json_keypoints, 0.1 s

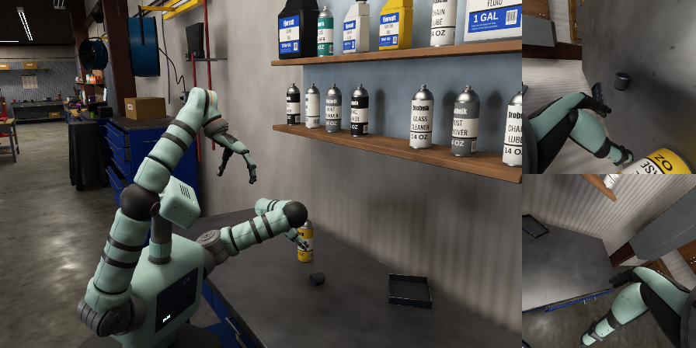R 327 26 554, -7 0 -100, 100 0 -7, 81, tips 13 -10 103, 18 89 104, 3 90 105. L 242 621 120, 26 57 -78, -87 49 6, 68, tips 13 1 104, 17 -79 107, 4 -80 105. Camera 885 -862 808, -47 85 -23, 88 47 -3
{"right": {"points": [334.8, 26.0, 673.2, 276.4, 25.8, 556.9, 376.8, 25.7, 550.1], "thumb": [12.6, -10.3, 103.3], "index": [17.8, 89.0, 104.3], "middle": [3.4, 89.6, 105.3]}, "left": {"points": [210.6, 553.1, 213.7, 203.9, 642.8, 122.9, 280.7, 599.9, 117.6], "thumb": [12.6, 1.2, 104.5], "index": [17.3, -79.3, 107.0], "middle": [3.9, -79.8, 105.2]}}

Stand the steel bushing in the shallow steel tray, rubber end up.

{"right": {"points": [334.5, 26.2, 673.3, 276.1, 26.0, 557.0, 376.5, 25.9, 550.1]}, "left": {"points": [235.2, 556.5, 223.6, 219.3, 633.5, 122.8, 295.7, 590.5, 116.3], "thumb": [12.6, -0.3, 104.5], "index": [17.3, -83.8, 105.0], "middle": [3.9, -79.2, 105.3]}}
